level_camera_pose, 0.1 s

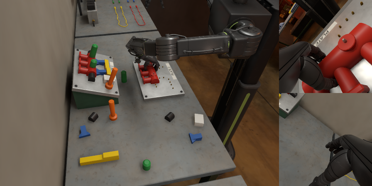R 97 473 1288, 0 100 0, -100 0 2, 81, tips 13 -10 103, 18 89 104, 3 90 105, -11 90 102, -24 88 86. L 69 716 963, -1 100 8, -98 0 -18, 43, tips 13 -10 105, 17 -65 105, 4 -66 105, -10 -65 102, -23 -62 92. Base. Camera 749, 0 68 73, 100 0 0
R524618572500600500400500502081t500500500i500500500m500500500r500500500l500500500 L517679491499600508402500482043t500500500i500500500m500500500r500500500l500500500 B500500500

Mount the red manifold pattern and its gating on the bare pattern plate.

L517680491498600508402500482045t500502500i500499500m500499500r500499500l500498500
